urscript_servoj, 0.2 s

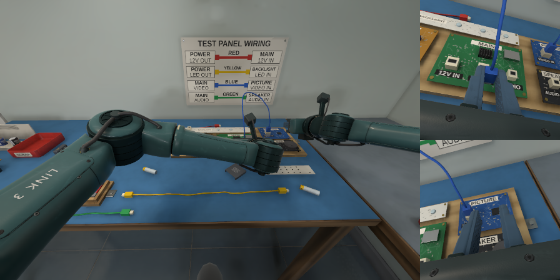R joints 108 61 -116 104 -147 40 77, 634 -312 903, 90 1 -44, 2 -100 1, 26. L joints 94 -8 -103 83 -150 84 102, 564 -124 873, 90 1 -43, 1 -100 0, 16. Torso joints 238. Base. Head 0 34. Camera 118 0 1184, 83 0 -56, 0 -100 0
servoj([1.8782, 1.0611, -2.0224, 1.8145, -2.5730, 0.6997, 1.3366]) # right
rq_move(195) # right
servoj([1.6369, -0.1388, -1.8022, 1.4418, -2.6102, 1.4699, 1.7793]) # left
rq_move(218) # left
set_torso([0.238])
set_base([0.000, 0.000, 0.0000])
set_head([-0.0009, 0.5996])

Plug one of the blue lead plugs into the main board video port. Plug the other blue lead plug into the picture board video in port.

servoj([1.6256, -0.1262, -1.8071, 1.3602, -2.6192, 1.3871, 1.7385]) # left
rq_move(255) # left
